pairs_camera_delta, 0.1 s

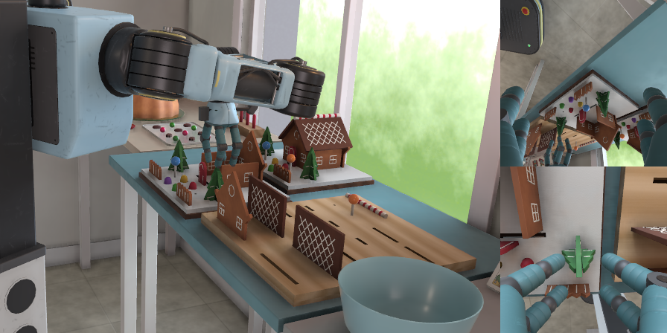R -68 -19 1467, -2 97 25, 47 23 -85, 34, tips 19 -25 131, 19 25 131, -19 25 131, -19 -25 131. L -412 -199 1647, 37 92 13, 34 -26 91, 112, tips 19 66 131, 19 -66 131, -19 -66 131, -19 66 131. Base. Camera 1352, 6 -96 -29

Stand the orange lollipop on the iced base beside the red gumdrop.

R: position x=+49 y=-25 z=-16 rotation rx=-0.3 ry=+4.0 rz=+1.4 grip=+1 thumb thumb_x=+0 thumb_y=+0 thumb_z=+0 index index_x=+0 index_y=+0 index_z=+0 middle middle_x=+0 middle_y=+0 middle_z=+0 ring ring_x=+0 ring_y=+0 ring_z=+0 | L: position x=+0 y=+0 z=+0 rotation rx=+0.0 ry=+0.0 rz=+0.1 | base forward=+0 left=+0 turn_left=+0.0
